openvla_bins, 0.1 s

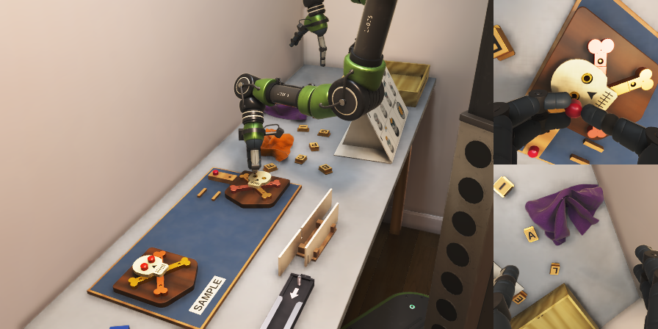R 224 -409 1854, -16 72 68, -65 -59 48, 126, tips 0 -75 146, 12 74 147, -12 74 147. L 24 17 1475, 4 88 48, 3 48 -88, 9, tips 0 14 129, 12 -13 130, -12 -12 130. Base. Camera 815, -4 -87 -50

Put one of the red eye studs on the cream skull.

128 128 128 128 128 128 255 128 128 128 128 128 128 128 128 128 128 128 128 128 128 128 13 128 128 128 128 128 128 128 128 128 128 128 128
